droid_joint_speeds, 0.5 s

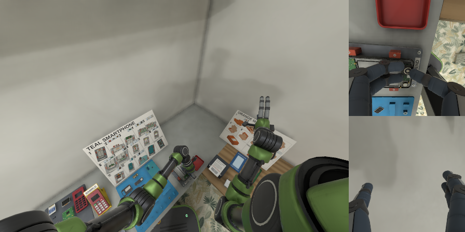R joints 41 0 138 1 -75 -19, 500 -539 1273, 87 -46 19, -3 34 94, 126, tips 0 -75 146, 12 74 147, -12 74 147. L joints -42 17 67 43 -95 76, 367 -148 799, -6 -4 -100, -82 -57 7, 9, tips 0 13 129, 12 -13 130, -12 -13 131. Torso joints 701. Base. Camera 112 -13 1707, 67 -9 -73, -13 -99 0

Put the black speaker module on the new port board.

[0.00, 0.00, 0.00, 0.00, 0.00, 0.00, 0.00, 0.000, 0.000, 0.000, 0.000, 0.000, 0.000, 0.000, 0.000, 0.000, 0.00, 0.01, -0.06, 0.00, 0.04, -0.04, 1.00, 0.000, 0.000, 0.000, 0.000, 0.000, 0.000, 0.000, 0.000, 0.000, 0.000, 0.000, 0.000, 0.000]
